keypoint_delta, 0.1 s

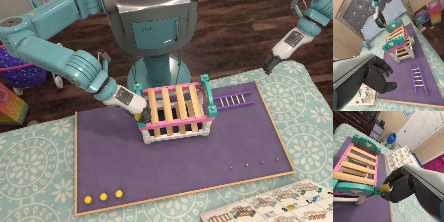R -108 608 290, 0 100 -1, 93 -1 -38, 16, tips 15 31 124, 24 63 125, 6 61 125. L 334 612 470, 0 100 0, 76 0 65, 26, tips 15 -26 124, 24 -67 126, 6 -67 125. Base. Camera 876, -3 89 45, 100 3 0

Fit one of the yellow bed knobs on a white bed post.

R501506506514500496488500508t500506498i499497499m500497499 L500500500504500503497500497t500500500i500500500m500500500
